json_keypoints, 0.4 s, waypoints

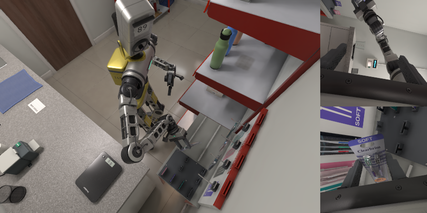R 390 -352 910, 64 -48 -61, -73 -10 -68, 50. L 224 11 989, 9 -99 12, -1 12 99, 110. Base. Camera 346 -629 1843, -15 49 -86, 97 22 -5
{"right": {"points": [313.8, -295.0, 982.5, 415.6, -348.8, 933.7, 364.5, -355.8, 885.7]}, "left": {"points": [213.3, 130.1, 974.1, 222.9, 19.6, 1053.5, 224.4, 3.4, 924.6]}, "base": [0.0, 0.0, 0.000]}

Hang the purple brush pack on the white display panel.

{"right": {"points": [308.2, -329.9, 996.6, 417.8, -366.2, 949.2, 370.4, -400.9, 915.0]}, "left": {"points": [213.0, 130.1, 974.1, 222.7, 19.5, 1053.6, 224.2, 3.4, 924.6]}}
